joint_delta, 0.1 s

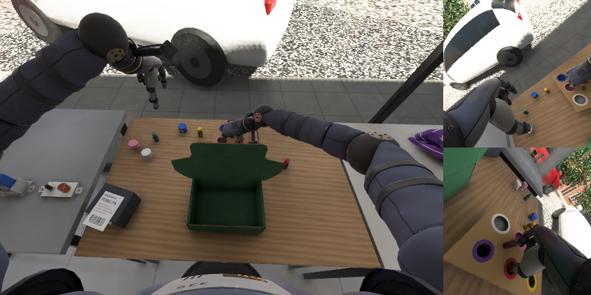R joints 63 21 -89 61 94 -37 -52, 615 -41 57, 17 -4 -98, 21 98 0, 20, tips 15 22 124, 16 72 125, 6 44 66, -10 40 59, -22 41 53. L joints 72 45 -59 111 54 -90 52, 563 176 354, 0 0 -100, -100 7 0, 50, tips 15 -2 125, 16 -90 125, 6 -44 74, -10 -40 66, -21 -39 60. Torso joints 804. Base. Head 0 54. Camera 123 1 705, 58 0 -81, 0 -100 0

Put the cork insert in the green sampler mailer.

R541550492572470489590485t501520495i501481495m500500498r500501499l500501499 L462472475448457569467484t500488500i500512500m500500500r499501500l499501501 B500500500 E500499
